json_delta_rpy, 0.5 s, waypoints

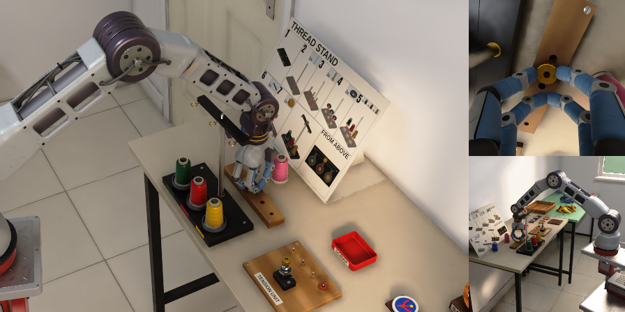R 455 -637 36, 0 0 -100, 64 -77 0, 21, tips 18 -18 146, 18 19 146, -18 5 141, -18 -5 141. Camera -892 -281 1363, 73 -17 -66, -20 -98 3

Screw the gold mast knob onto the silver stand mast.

{"arm": {"position": {"x": 11.3, "y": -7.5, "z": 93.5}, "rotation": {"roll": -0.1, "pitch": 0.0, "yaw": 16.8}, "grip": 0.05, "thumb": {"thumb_x": 0.1, "thumb_y": 21.4, "thumb_z": -9.2}, "index": {"index_x": 0.0, "index_y": -31.2, "index_z": -14.6}, "middle": {"middle_x": 0.0, "middle_y": -15.2, "middle_z": -7.9}, "ring": {"ring_x": 0.0, "ring_y": 15.4, "ring_z": -8.8}}}
